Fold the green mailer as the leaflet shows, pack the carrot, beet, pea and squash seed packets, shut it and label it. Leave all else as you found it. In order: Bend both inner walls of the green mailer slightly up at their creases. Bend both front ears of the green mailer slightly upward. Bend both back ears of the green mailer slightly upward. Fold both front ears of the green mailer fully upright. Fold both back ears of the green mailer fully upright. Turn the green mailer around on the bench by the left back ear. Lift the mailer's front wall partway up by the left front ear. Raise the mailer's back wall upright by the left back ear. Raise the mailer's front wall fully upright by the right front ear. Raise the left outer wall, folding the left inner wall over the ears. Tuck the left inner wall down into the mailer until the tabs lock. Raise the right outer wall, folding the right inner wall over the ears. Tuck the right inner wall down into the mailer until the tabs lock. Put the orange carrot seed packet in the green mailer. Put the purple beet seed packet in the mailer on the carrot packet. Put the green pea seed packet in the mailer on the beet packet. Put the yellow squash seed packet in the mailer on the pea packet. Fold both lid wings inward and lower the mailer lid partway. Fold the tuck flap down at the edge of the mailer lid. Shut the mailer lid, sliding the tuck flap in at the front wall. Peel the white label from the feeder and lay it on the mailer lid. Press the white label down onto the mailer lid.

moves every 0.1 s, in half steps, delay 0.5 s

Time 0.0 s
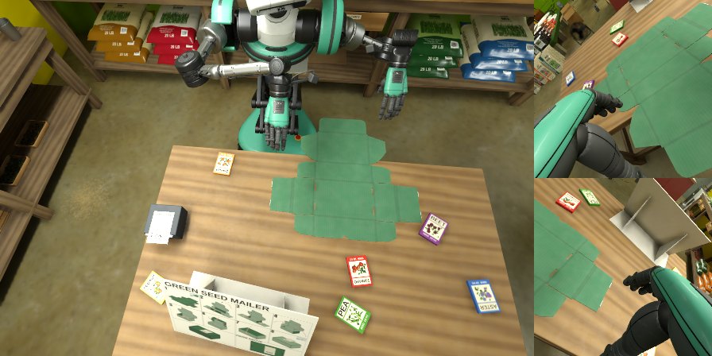C566 R508696383500600500492500400096t515488623i521606624m504606625r487607622l472604602e431671433 L601704418501600500508500600096t515512623i521394624m504394625r487393622l472396602e626715498

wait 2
R502500501502500497500
R502504504504502491500
R504506505509506484500e492506501
R506508509513508480500
R507508510516508475500e482510504
R508508513519512467500e475512507
R509504514524516461500e471514509
R511500518528518456500e471518509
R512496521533522452500e467522511
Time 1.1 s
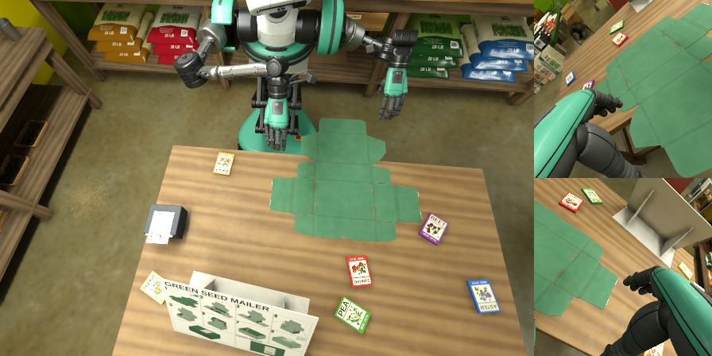C566 R510697384510599506489507401096t515488623i521606624m504606625r487607622l472604602e429673433 L601704418501600500509500600096t515512623i521394624m504394625r487393622l472396602e626715498

R510486520539526447500e465524514
R507478520544528443500e461526516
R504466518550532440500e459526519
R499458514556536437500e456530522
R491442508562540434500e454528528
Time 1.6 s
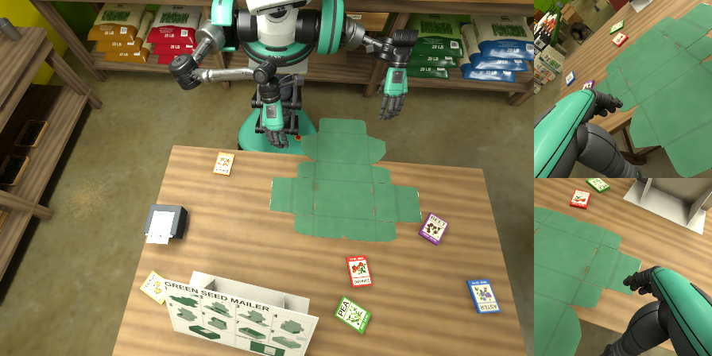C566 R513698389542588522483531406096t515488623i521606624m504606625r487607622l472604602e424676435 L601704418501600500508500600096t515512623i521394624m504394625r487393622l472396602e626715498

R480432503568542431500e452530531
R466422495574542430500e451528536
R451418486582542429500e451528539
R433412476588540428500e452526544
R417414468593538425500e451526549
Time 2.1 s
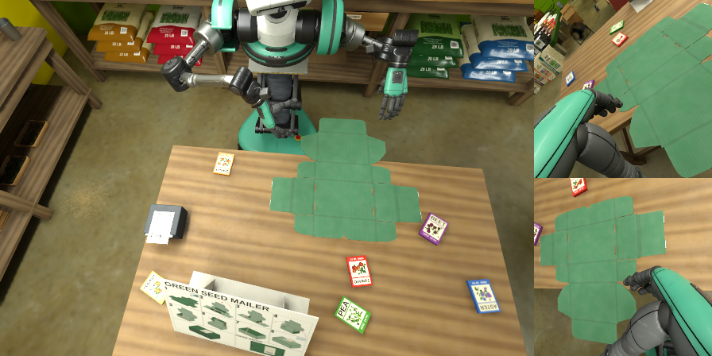C566 R516688394586539531488576437096t515488623i521606624m504606625r487607622l472604602e414683439 L601704418501600500509500600096t515512623i521394624m504394625r487393622l472396602e626715498

R400414461597536423500e452522554
R383422456601532421500e456520557
R369430452602528419500e456516559
R357444451605522416500e458514563
R347456454604518410500e461508566
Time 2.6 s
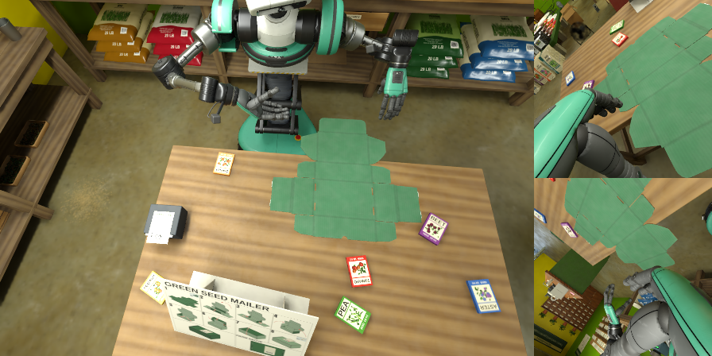C566 R502661388591461488541591509096t515488623i521606624m504606625r487607622l472604602e398691452 L601704418500600500508500600096t515512623i521394624m504394625r487393622l472396602e626715498

R343466460602514406500
R344482469599508404500
R346492476595504401500
R353502483591502398500
R363508493586502394500
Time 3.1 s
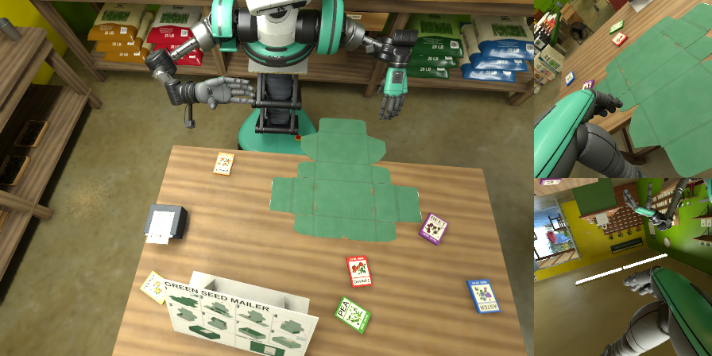C566 R465644372544455422589506546096t515488623i521606624m504606625r487607622l472604602e387694468 L601704418500600500508500600096t515512623i521394624m504394625r487393622l472396602e626715498

R376516500581502394500
R388520504575504396500
R403528500571508401500
R425540487565514419500
R454550471558516448500e504512478
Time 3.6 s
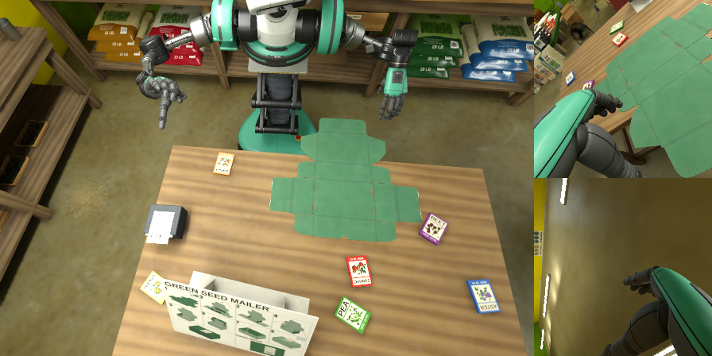C566 R428644366523504403555417510096t515488623i521606624m504606625r487607622l472604602e380692482 L601704418500600500509500600096t515512623i521394624m504394625r487393622l472396602e626715498

R489562462553512479500e510530450
R516564465549502501500e515530436
R531558475546492515500 L500498500
R530550490543486522500
R515540504541484528500
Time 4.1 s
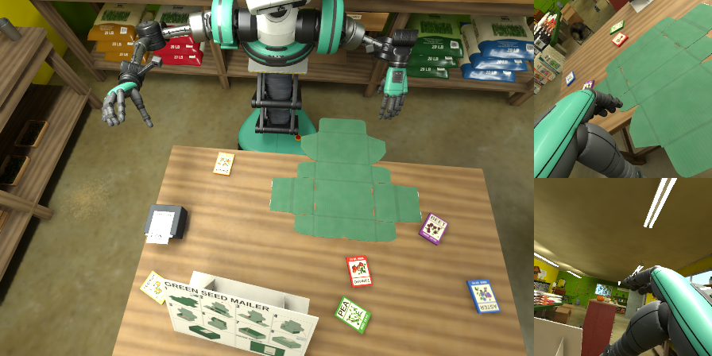C566 R404654365537540416475418449096t515488623i521606624m504606625r487607622l472604602e377685495 L601704419501600500508500600096t515512623i521394624m504394625r487393622l472396602e626715498

R494530515539484531500
R474518528537484535500
R460512540534482535500
R455504547532480531500
R456500549528478526500e501472496
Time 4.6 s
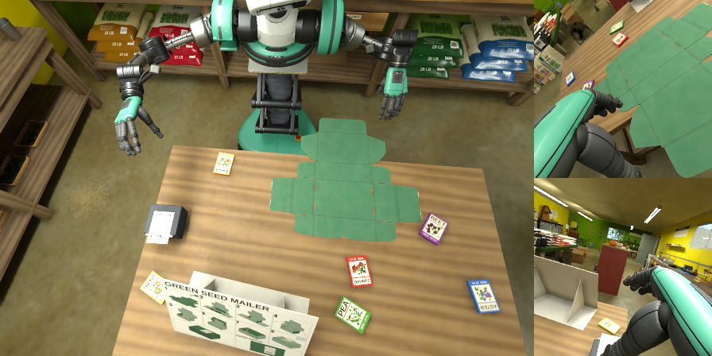C566 R408670359535574442482445419096t515488623i521606624m504606625r487607622l472604602e381691481 L601704418501600500509500600096t515512623i521394624m504394625r487393622l472396602e626715498

R460494550525478523500e500468497
R465492551523478519500e500472500
R473490550521478515500
R475490547518478513500
R480490540514480511500
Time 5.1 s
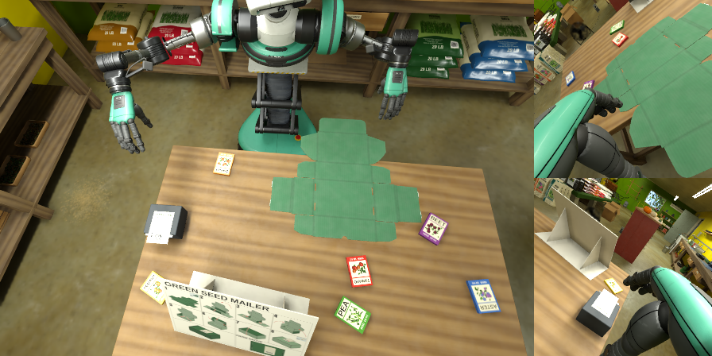C566 R398675371515596476512474404096t515488623i521606624m504606625r487607622l472604602e383685474 L601704418501600500508500600096t515512623i521394624m504394625r487393622l472396602e626715498

R484490535511482508500
R489490529509486504500e500484500
R491492523508488503500e500488503
R492494517505492504500e500490500
R497496510
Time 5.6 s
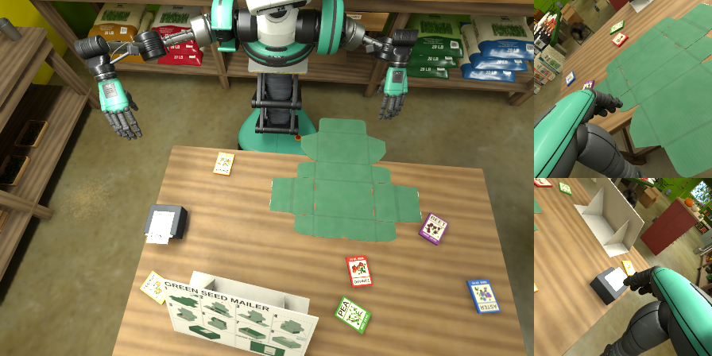C566 R390673384503600494533493406096t515488623i521606624m504606625r487607622l472604602e383679473 L601704418501600500508500600096t515512623i521394624m504394625r487393622l472396602e626715498

R499498504502498501500
hold
hold
hold
L498500499
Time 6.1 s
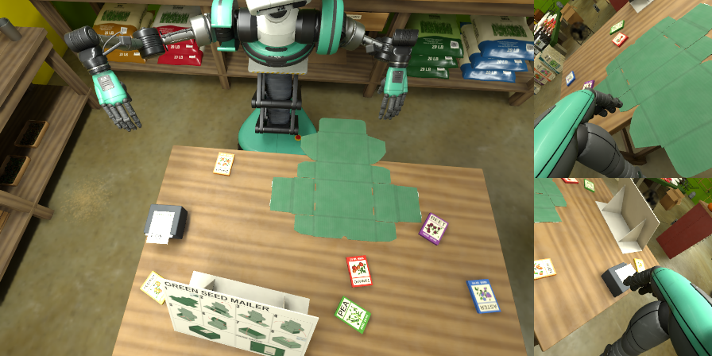C566 R388671389500600500542500409096t515488623i521606624m504606625r487607622l472604602e383677474 L601704418501600500508500600096t515512623i521394624m504394625r487393622l472396602e626715498

L494500495499504502500
L484500491499508502500e500502487
L475500484498512503500e498504479
L467500478499516504500e499502472
L459498475498520506500e499500467
L450496473496524505500e500498463
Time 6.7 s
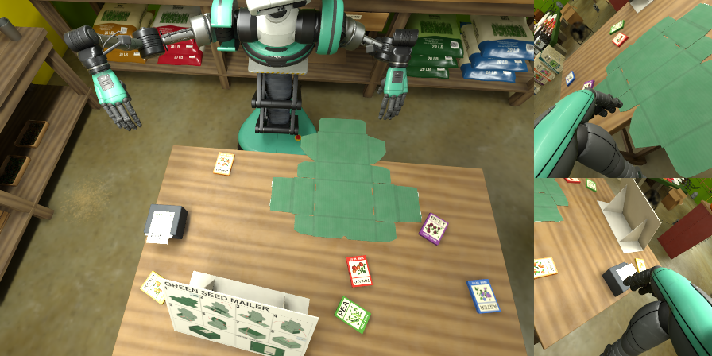C566 R388671390500600500543500410096t515488623i521606624m504606625r487607622l472604602e383677473 L600704418501600500508500600096t515512623i521394624m504394625r487393622l472396602e626715498

L444496471496528505500e498498459
L440494470496530505500e498494456
L434494471496530505500e497492453
L433494473496532505500e496488452
L432492474496532502500e496484452
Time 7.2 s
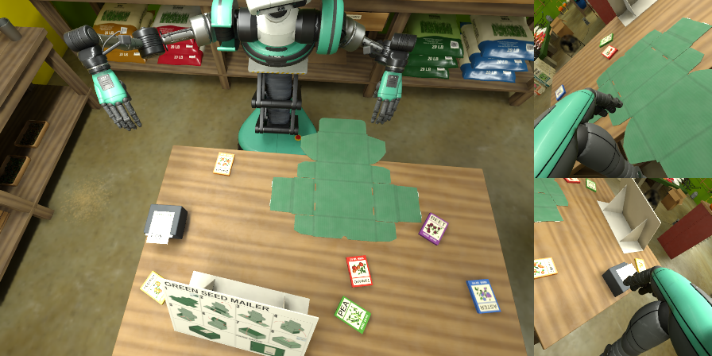C566 R388671390500600500543500410096t515488623i521606624m504606625r487607622l472604602e383677473 L593704414497600499521502598096t515512623i521394624m504394625r487393622l472396602e626715492

L432492477496530502500e497480453
L435494480497530500500e496478455
L439496482498530499500e497472458
L445496484498526499500e497468463
L452500487498524499500e498468469
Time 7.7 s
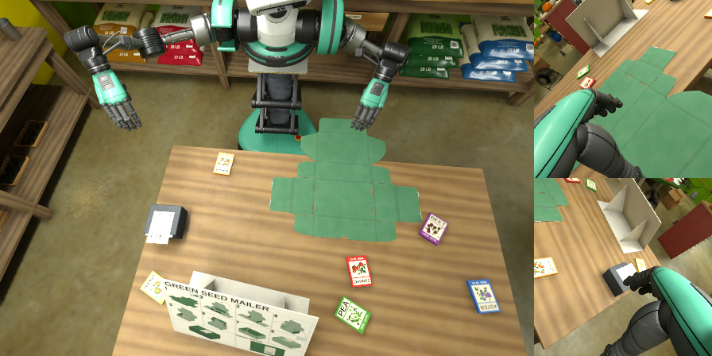C566 R388672390500600500543500410096t515488623i521606624m504606625r487607622l472604602e383677473 L577703406493600498546505589096t515512623i521394624m504394625r487393622l472396602e625712480

L460500487498520496500e499466472
L467502488498518496500e501464478
L474504488500516497500e502464484
L481504489501512498500e503466490
L488504489500508497500e502468494
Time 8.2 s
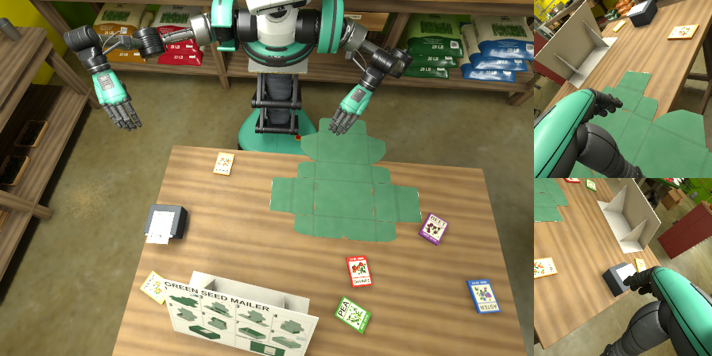C566 R388671390500600500543500410096t515488623i521606624m504606625r487607622l472604602e383677473 L561701401494600499568505573096t515512623i521394624m504394625r487393622l472396602e625705469

L493506490500506497500e504472498
L496504492501506498500e504474498
L499504492e503480500
L500504493498502499500e503482502
L501502496498502499500e502486501
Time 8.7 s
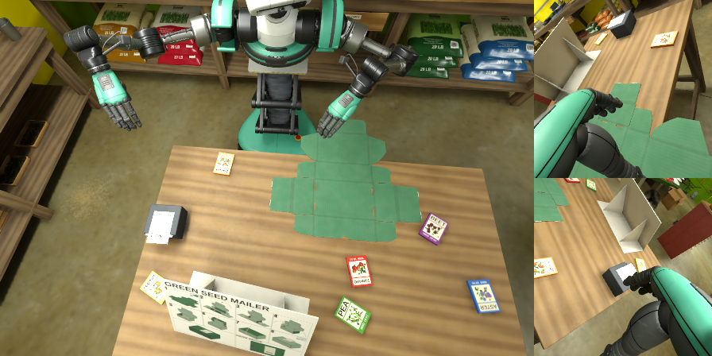C566 R388671390500600500543500410096t515488623i521606624m504606625r487607622l472604602e383677473 L553702397498600500579502562096t515512623i521394624m504394625r487393622l472396602e625696463

L502502497e502492501
Le500494500
hold
hold
hold
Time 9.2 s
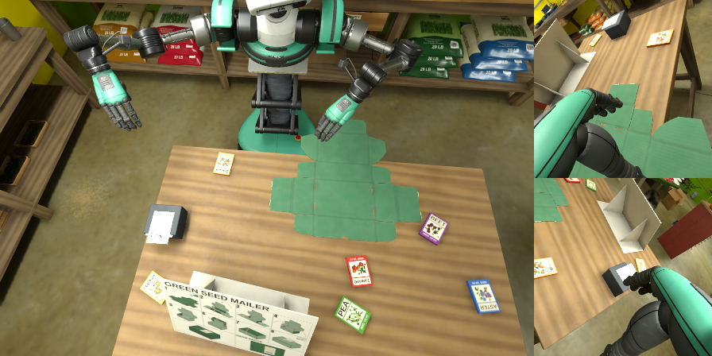C566 R388671389500600500543500410096t515488623i521606624m504606625r487607622l472604602e383677473 L552704395500600500581501558096t515512623i521394624m504394625r487393622l472396602e626689462

hold
hold
B500497502
B501490507
B502481513
B503472519
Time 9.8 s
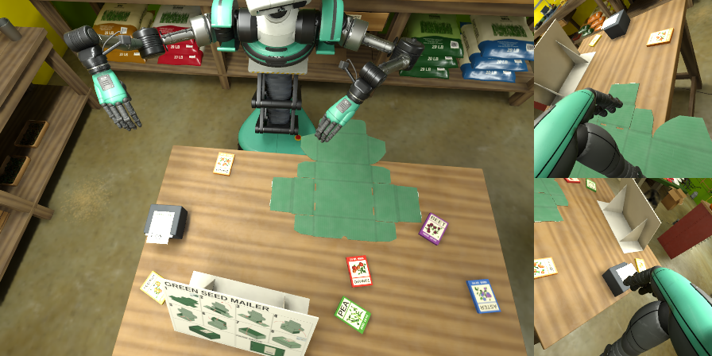C566 R388671390500600500543500410096t515488623i521606624m504606625r487607622l472604602e383677473 L552704394500600500582500558096t515512623i521394624m504394625r487393622l472396602e626688462

B504463524
B505456529
B506450534
B507445538
B508440541
B509436544
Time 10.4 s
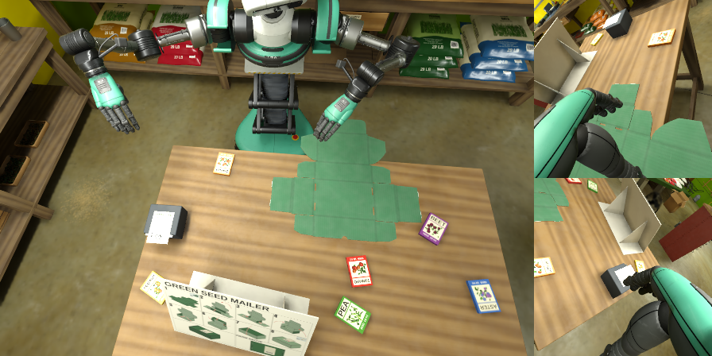C566 R385671384500600500547500411096t515488623i521606624m504606625r487607622l472604602e374677466 L549704396500600500579501561096t515512623i521394624m504394625r487393622l472396602e617688469

B509433546
B509432546
R498500499 L500500500 B509432546
B510432546
B509434545
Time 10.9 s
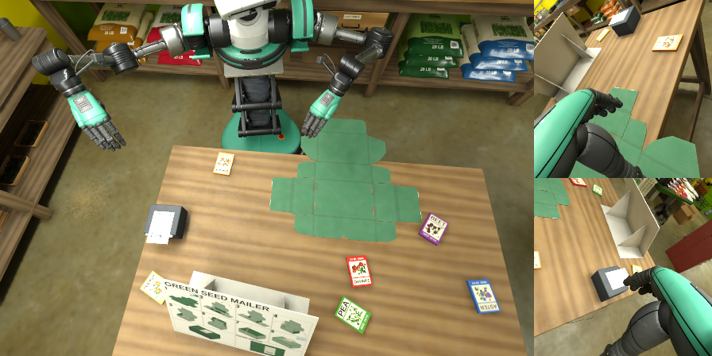C566 R376671369500600500557500418096t515488623i521606624m504606625r487607622l472604602e358677451 L538704400500600500571501570096t515512623i521394624m504394625r487393622l472396602e599688480

B508438543
B508442540
B507447536
B506453532
B504460527
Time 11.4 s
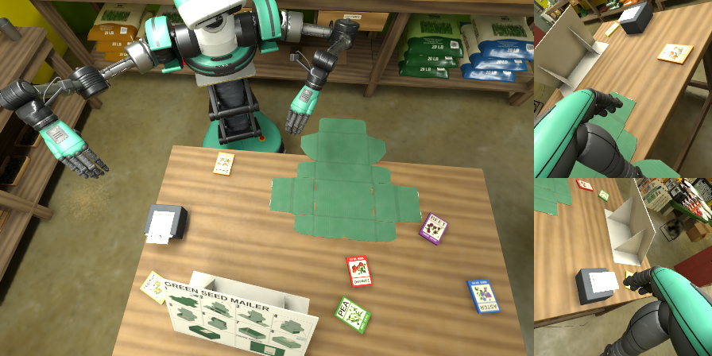C566 R366671343500600500571500430096t515488623i521606624m504606625r487607622l472604602e332677417 L519704404500600499557501582096t515512623i521394624m504394625r487393622l472396602e562688494

B504467522
B502476516
B502485510
B501493505
hold
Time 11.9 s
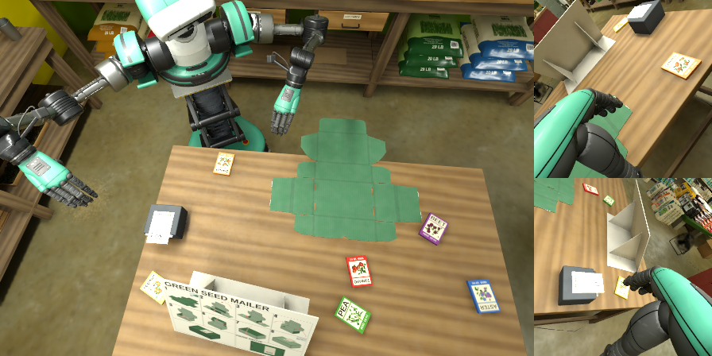C566 R363672325500600500579500439096t515488623i521606624m504606625r487607622l472604602e321677397 L507704404500600500546500589096t515512623i521394624m504394625r487393622l472396602e541688499

B500499501
B500498501
B500497502
B500496502
B500495503
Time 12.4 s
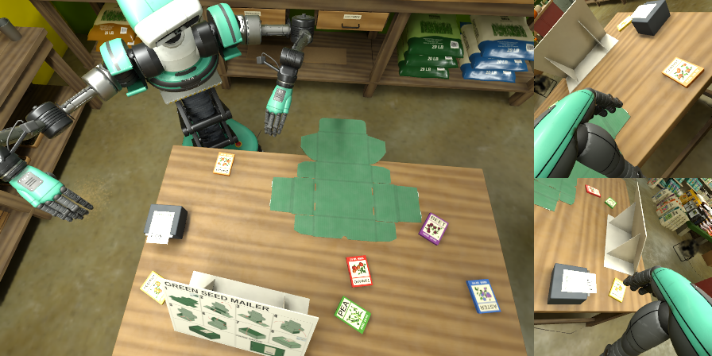C566 R362672317500600500582500443096t515488623i521606624m504606625r487607622l472604602e316677387 L502704404500600500541500591096t515512623i521394624m504394625r487393622l472396602e531688500

B500494504
B501493505
B501492505
B501492505
B501492506
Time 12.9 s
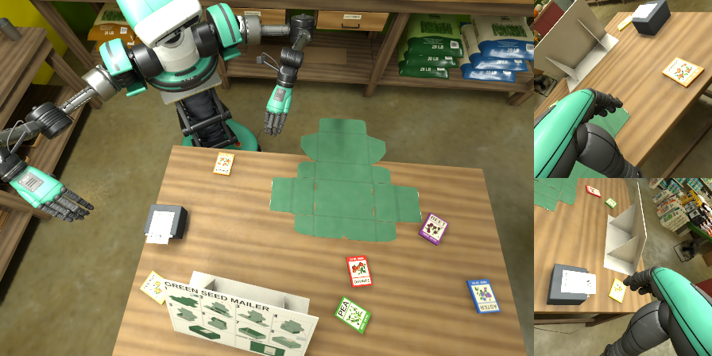C566 R362672316500600500583500444096t515488623i521606624m504606625r487607622l472604602e316677386 L501704404500600500541500591096t515512623i521394624m504394625r487393622l472396602e530688501

B501491507
B501490507
B501490507
B501490507
B501489507
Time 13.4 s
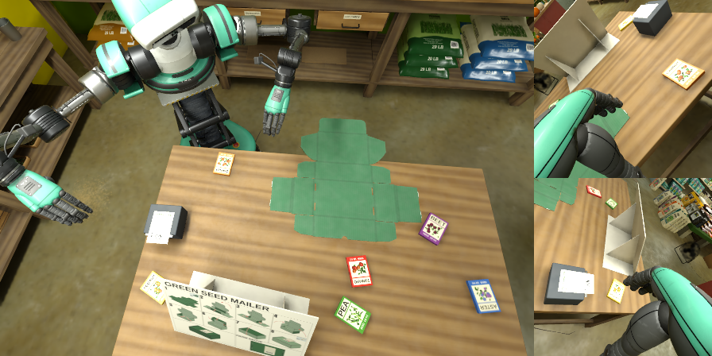C566 R362672314500600500584500445096t515488623i521606624m504606625r487607622l472604602e314677383 L500704404500600500539500592096t515512623i521394624m504394625r487393622l472396602e526688501

B501489507
B501489507
B501489508
B501489508
B501489507
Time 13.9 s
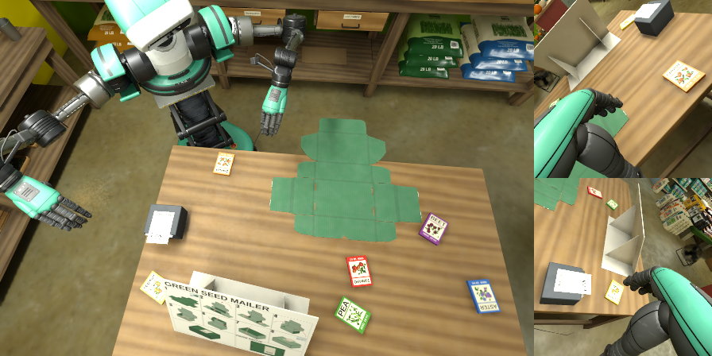C566 R362672310500600500585500447096t515488623i521606624m504606625r487607622l472604602e313677378 L497704404500600500537500593096t515512623i521394624m504394625r487393622l472396602e522688501

B501489507
B501490507
B501491507
B501491506
B501491506
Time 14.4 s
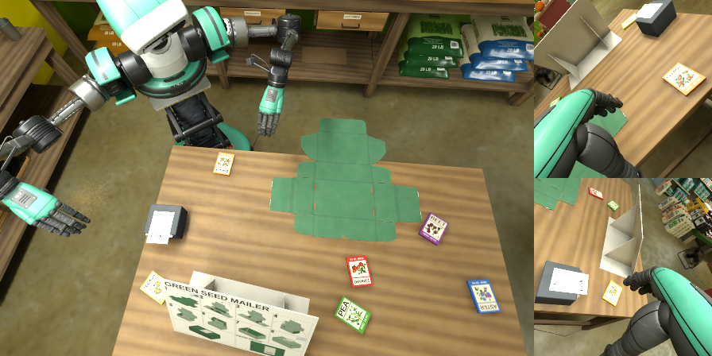C566 R362672306500600500587500450096t515488623i521606624m504606625r487607622l472604602e310677371 L494704404500600500534500594096t515512623i521394624m504394625r487393622l472396602e515688502

B501492505
B501492505
B500493504
B500494504
B501495503
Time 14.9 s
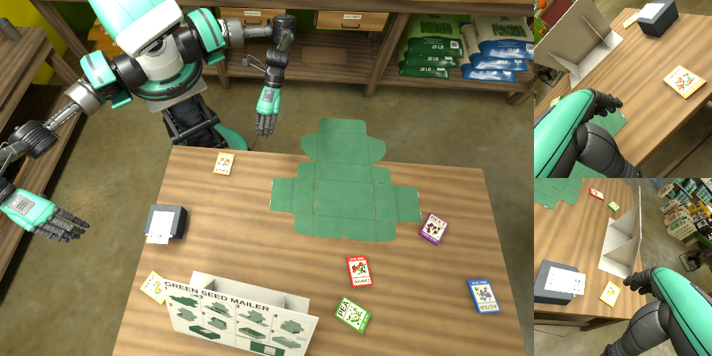C566 R362671302500600500588500452096t515488623i521606624m504606625r487607622l472604602e309677366 L492704403500600500532500595096t515512623i521394624m504394625r487393622l472396602e511688502

B501496503
B500497503
hold
B500499501
hold
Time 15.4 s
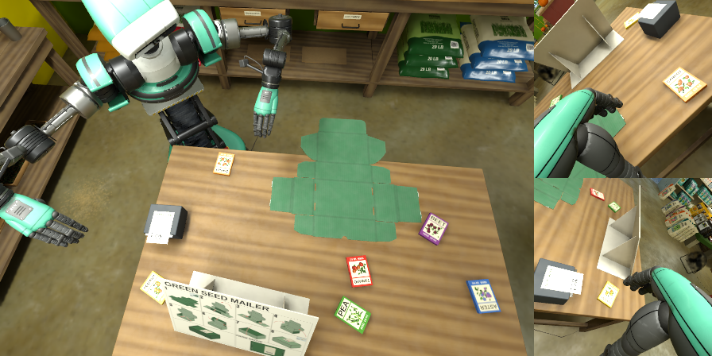C566 R362672300500600500589500453096t515488623i521606624m504606625r487607622l472604602e308677364 L490704403500600500531500595096t515512623i521394624m504394625r487393622l472396602e508688502

hold
hold
hold
hold
hold
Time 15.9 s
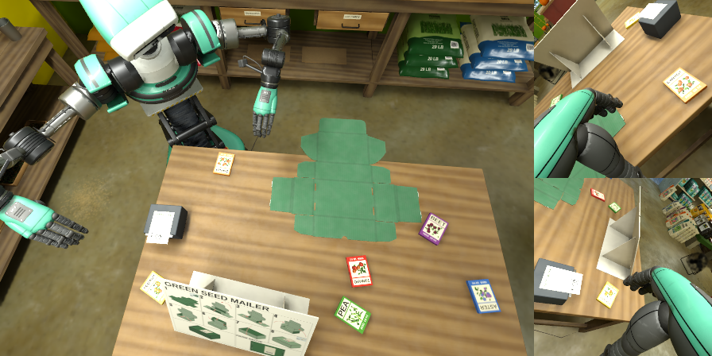C566 R362671299500600500589500454096t515488623i521606624m504606625r487607622l472604602e308677362 L490704403500600500530500595096t515512623i521394624m504394625r487393622l472396602e507688502

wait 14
B500499501
B499495503
B497490508
B494483512
B492476517
B491470521
B490465526
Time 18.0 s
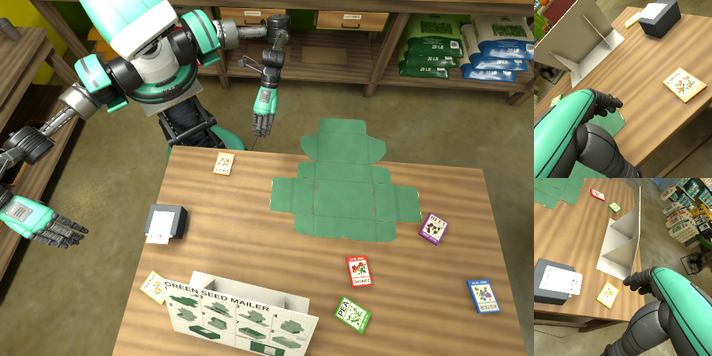C566 R362671299500600500589500454096t515488623i521606624m504606625r487607622l472604602e308677362 L490704403500600500530500596096t515512623i521394624m504394625r487393622l472396602e506688502

B488460529
B487456532
B486453534
B485449537
B485446539
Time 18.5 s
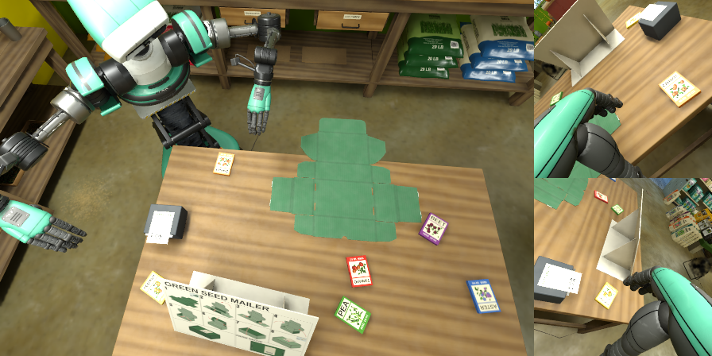C566 R361671295500600500591500459096t515488623i521606624m504606625r487607622l472604602e303677356 L483704406500600499525501597096t515512623i521394624m504394625r487393622l472396602e495688505

B485445540
B484444540
B484444541
B484444540
B485446539
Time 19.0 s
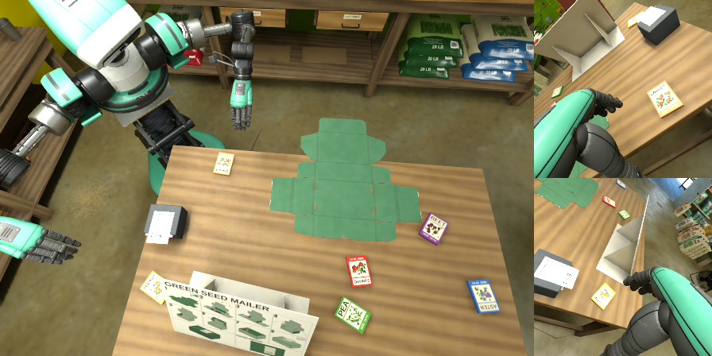C566 R359671287500600500595500470096t515488623i521606624m504606625r487607622l472604602e294677340 L467704411500600499513501599096t515512623i521394624m504394625r487393622l472396602e467688512

B485448537
B486452536
B487455533
B488459530
B489464526
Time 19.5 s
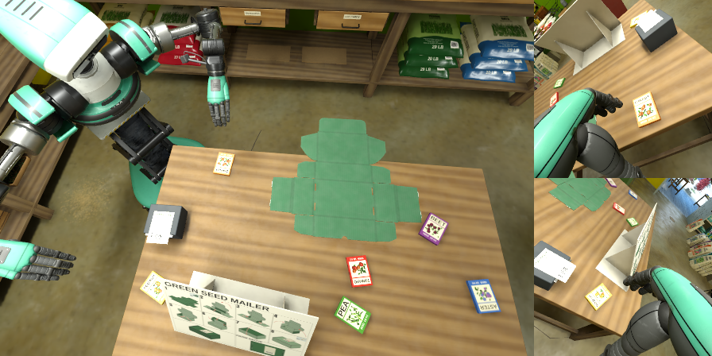C566 R358671276500600500599500485096t515488623i521606624m504606625r487607622l472604602e286677319 L446704415500600500498500600096t515512623i521394624m504394625r487393622l472396602e431688514

B491469522
B492475518
B494481514
B496488509
B498494505
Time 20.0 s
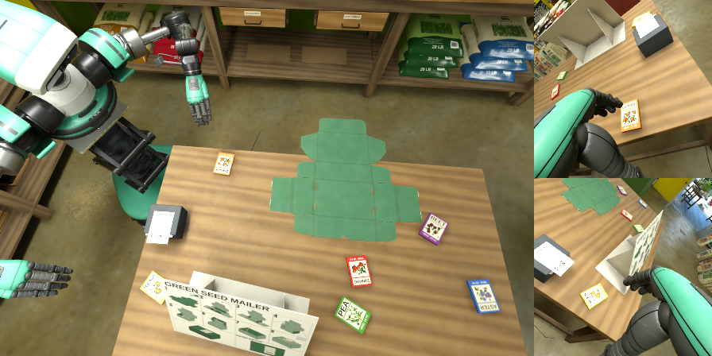C566 R358672266500600500600500498096t515488623i521606624m504606625r487607622l472604602e281677298 L427704416500600500484500599096t515512623i521394624m504394625r487393622l472396602e396688512

B501495503
B506489504
B511479508
B516469513
B521461516
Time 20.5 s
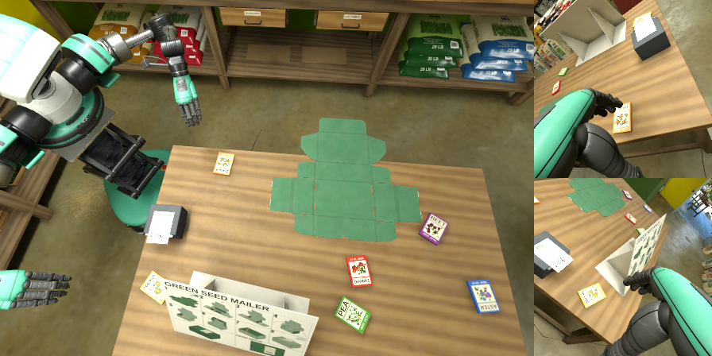C566 R358672262500600500600500503096t515488623i521606624m504606625r487607622l472604602e280677291 L419704415500600500479500598096t515512623i521394624m504394625r487393622l472396602e386688510

B526454519
B529448522
B531443524
B532441525
B533440525
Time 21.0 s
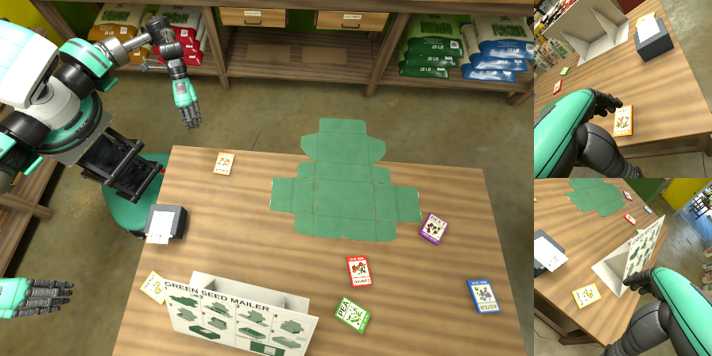C566 R363671254500600500600500507096t515488623i521606624m504606625r487607622l472604602e285677277 L419704409500600499476501597096t515512623i521394624m504394625r487393622l472396602e382688500

B533441525
B531443524
B528448523
B525454520
B522461516
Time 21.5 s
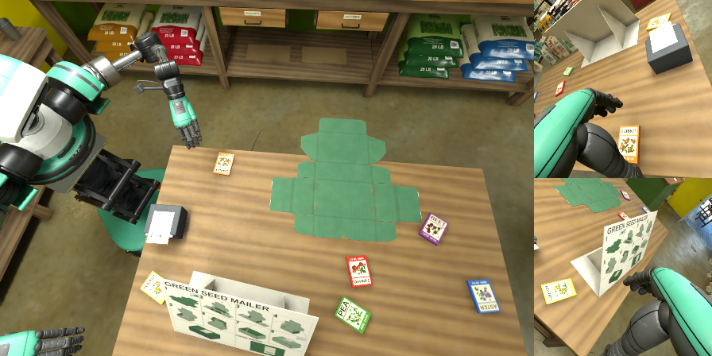C566 R379672227500600500599500515096t515488623i521606624m504606625r487607622l472604602e299677243 L421704386500600500468500595096t515512623i521394624m504394625r487393622l472396602e376688474

B517469513
B511478509
B506488505
hold
hold
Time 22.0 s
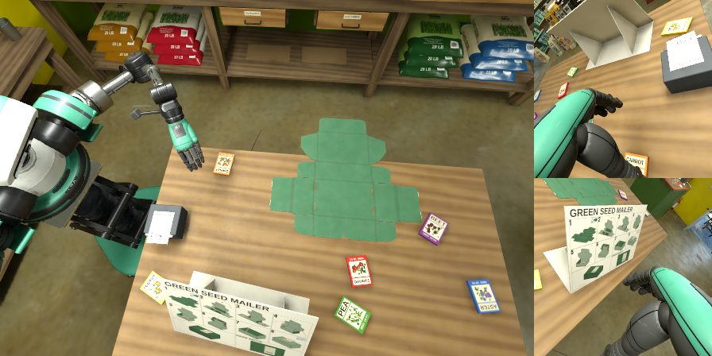C566 R394672205500600500597500523096t515488623i521606624m504606625r487607622l472604602e312677219 L425704367500600500461500592096t515512623i521394624m504394625r487393622l472396602e373688454

hold
hold
hold
hold
hold
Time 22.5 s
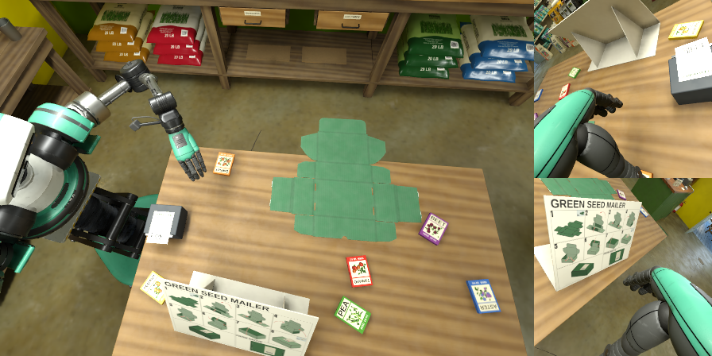C566 R401672197500600500597500525096t515488623i521606624m504606625r487607622l472604602e318677208 L426704359500600500458500591096t515512623i521394624m504394625r487393622l472396602e373688445

hold
R499492502e508504503 L499492502
R497476500498500499500e523502509 L497476500e504508491
R496462502e531494515 L497462500e507512480
R497464500e531488518 L499466502e507512478
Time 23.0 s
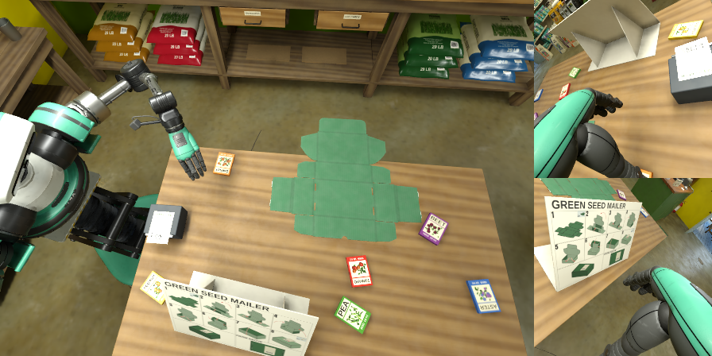C566 R401672197500600500597500525096t515488623i521606624m504606625r487607622l472604602e318677208 L426704360500600500458500591096t515512623i521394624m504394625r487393622l472396602e373688445

R500480500e531494518 L500480500e505514479
R504500498500500503500e528508513 L501500498e506524482
R506506499e517508508
hold
L500496500
